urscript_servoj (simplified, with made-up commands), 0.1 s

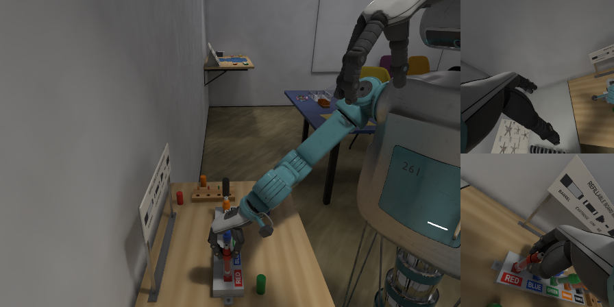R joints 43 19 -37 94 1 -105 74, 548 -230 919, 0 2 -100, 69 -72 -1, 17, tips 14 30 124, 25 61 126, 6 62 125. L joints 123 7 -60 75 72 -115 61, 472 28 1383, 0 0 -100, -100 0 0, 96, tips 15 12 123, 21 -106 124, 4 -106 125. Torso joints 350. Base. Camera 834 252 1465, -48 -77 -43, -85 53 -1
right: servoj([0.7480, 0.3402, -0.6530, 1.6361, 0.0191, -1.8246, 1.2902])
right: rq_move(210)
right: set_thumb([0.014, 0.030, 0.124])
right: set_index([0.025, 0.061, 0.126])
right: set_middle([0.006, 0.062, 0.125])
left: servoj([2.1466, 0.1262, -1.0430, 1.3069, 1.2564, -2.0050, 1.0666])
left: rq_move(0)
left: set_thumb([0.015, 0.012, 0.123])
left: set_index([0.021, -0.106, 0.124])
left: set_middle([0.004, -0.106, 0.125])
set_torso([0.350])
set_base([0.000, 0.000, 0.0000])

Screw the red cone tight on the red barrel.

right: servoj([0.7915, 0.2179, -0.6252, 1.4929, -0.1125, -1.9829, 1.4995])
right: rq_move(250)
right: set_thumb([0.018, 0.045, 0.120])
right: set_index([0.023, 0.052, 0.123])
right: set_middle([0.006, 0.056, 0.123])
left: servoj([2.1474, 0.1246, -1.0428, 1.3072, 1.2567, -2.0055, 1.0685])
set_base([0.000, 0.000, -0.0004])
